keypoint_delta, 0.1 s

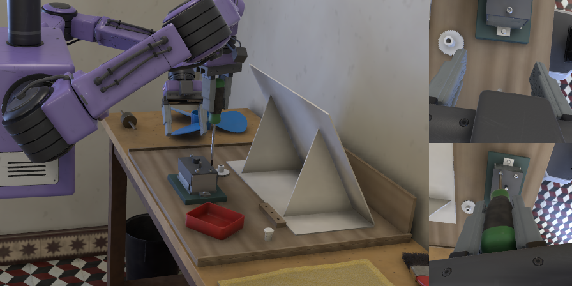R 32 428 1446, 0 100 1, -78 1 -62, 30. L -33 549 1612, 15 82 -56, -97 0 -26, 78. Base. Camera 1486, 2 34 94, 100 -7 0

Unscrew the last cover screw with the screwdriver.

R499499500481501470519500530 L500500500 B500500500
